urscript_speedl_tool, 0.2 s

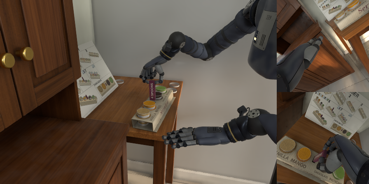R 56 373 935, -1 98 -18, -94 5 33, 13, tips 18 26 106, 18 64 108, 6 43 72, -10 40 65, -21 39 58. L 175 475 582, -30 95 8, 91 31 -26, 31, tips 55 -104 74, 27 -144 97, 4 -155 100, -18 -145 97, -40 -123 85. Base. Camera 1302, 0 40 92, 100 1 0

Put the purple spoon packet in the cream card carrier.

speedl(in_tool([-0.011, 0.001, 0.035, 0.00, 0.00, 0.00]), a=5) # right
rq_move(223) # right
set_thumb([0.000, 0.000, 0.000]) # right
set_index([0.000, 0.000, 0.000]) # right
set_middle([0.000, 0.000, 0.000]) # right
set_ring([0.000, 0.000, 0.000]) # right
set_little([0.000, 0.000, 0.000]) # right
speedl(in_tool([0.000, 0.000, 0.000, 0.00, 0.00, 0.00]), a=5) # left
rq_move(172) # left
set_thumb([0.000, 0.000, 0.000]) # left
set_index([0.000, 0.000, 0.000]) # left
set_middle([0.000, 0.000, 0.000]) # left
set_ring([0.000, 0.000, 0.000]) # left
set_little([0.000, 0.000, 0.000]) # left
set_base([0.000, 0.000, 0.00])
